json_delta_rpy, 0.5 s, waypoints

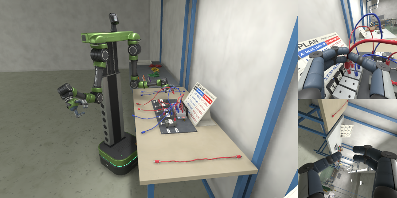R 403 -612 282, 97 18 -16, 8 42 91, 24, tips 0 -21 130, 12 20 130, -12 20 131. L 574 219 224, 94 -32 6, -29 -91 -31, 0, tips 0 10 129, 12 -5 131, -12 -8 130. Base. Camera 1358 -1120 804, -58 71 -40, 78 63 0

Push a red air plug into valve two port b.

{"right": {"position": {"x": 0.2, "y": 0.1, "z": -0.1}, "rotation": {"roll": 0.0, "pitch": -0.1, "yaw": 0.0}, "thumb": {"thumb_x": 0.0, "thumb_y": -0.4, "thumb_z": -0.6}, "index": {"index_x": 0.0, "index_y": 0.1, "index_z": -0.1}, "middle": {"middle_x": 0.0, "middle_y": 0.3, "middle_z": -0.3}}, "left": {"position": {"x": 62.7, "y": 27.6, "z": -77.6}, "rotation": {"roll": -10.8, "pitch": 12.6, "yaw": 11.7}, "thumb": {"thumb_x": 0.0, "thumb_y": -6.6, "thumb_z": -4.1}, "index": {"index_x": 0.0, "index_y": 6.0, "index_z": -3.2}, "middle": {"middle_x": 0.0, "middle_y": 4.6, "middle_z": -2.2}}, "base": {"forward": 0.1, "left": -0.2, "turn_left": 0.0}}
